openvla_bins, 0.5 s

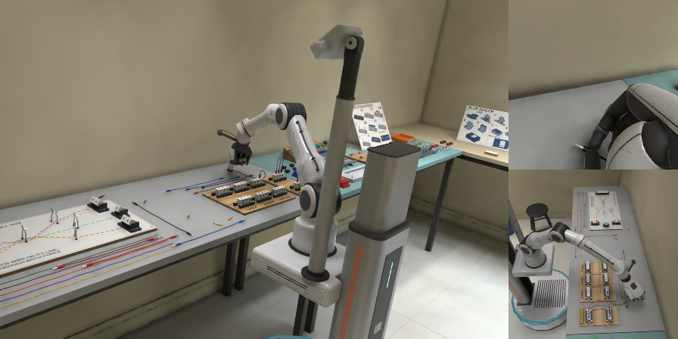R -119 8 2429, -29 91 30, 8 -29 95, 0, tips 25 54 155, 27 76 157, 9 62 95, -14 58 84, -30 58 76. Base. Camera 785, 12 -94 -31

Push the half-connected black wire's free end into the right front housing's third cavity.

148 96 102 130 122 93 0 128 128 128 128 128 128 128 129 125 127 129 125 128 129 125 128 128 128
